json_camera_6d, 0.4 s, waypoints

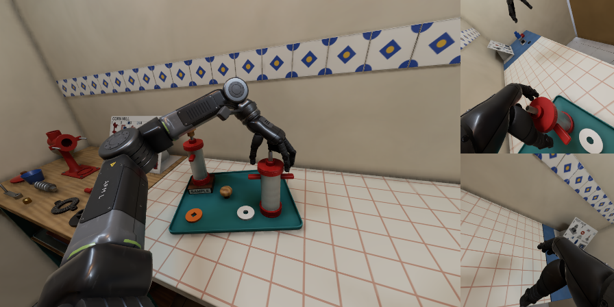R 496 68 104, 11 89 45, 72 -38 58, 96, tips 15 -12 123, 21 106 124, 4 106 125, -13 107 122, -28 104 102. L 116 29 497, 10 89 45, -89 -12 43, 87, tips 15 4 124, 24 -98 126, 6 -98 125, -10 -40 64, -21 -39 59. Head 47 21. Camera 1303, -11 -88 -46
{"right": {"position": [0.496, 0.068, 0.104], "rotation": [-0.688, -0.262, 0.677, 0.717, -0.384, 0.581], "gripper": 0.096, "thumb": [0.015, -0.012, 0.123], "index": [0.021, 0.106, 0.124], "middle": [0.004, 0.106, 0.125], "ring": [-0.013, 0.107, 0.122], "little": [-0.028, 0.104, 0.102]}, "left": {"position": [0.116, 0.029, 0.497], "rotation": [-0.441, 0.448, -0.778, -0.892, -0.122, 0.435], "gripper": 0.087, "thumb": [0.015, 0.004, 0.124], "index": [0.024, -0.098, 0.126], "middle": [0.006, -0.098, 0.125], "ring": [-0.010, -0.040, 0.064], "little": [-0.021, -0.039, 0.059]}, "head": [0.813, 0.369]}

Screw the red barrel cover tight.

{"right": {"position": [0.496, 0.068, 0.105], "rotation": [-0.688, -0.262, 0.677, 0.718, -0.383, 0.581], "gripper": 0.096, "thumb": [0.015, -0.012, 0.123], "index": [0.021, 0.106, 0.124], "middle": [0.004, 0.106, 0.125], "ring": [-0.013, 0.107, 0.122], "little": [-0.028, 0.104, 0.102]}, "left": {"position": [0.117, 0.030, 0.497], "rotation": [0.378, 0.382, -0.843, -0.919, 0.263, -0.293], "gripper": 0.087, "thumb": [0.015, 0.005, 0.124], "index": [0.024, -0.098, 0.126], "middle": [0.006, -0.098, 0.125], "ring": [-0.010, -0.040, 0.066], "little": [-0.021, -0.039, 0.059]}, "head": [0.813, 0.369]}
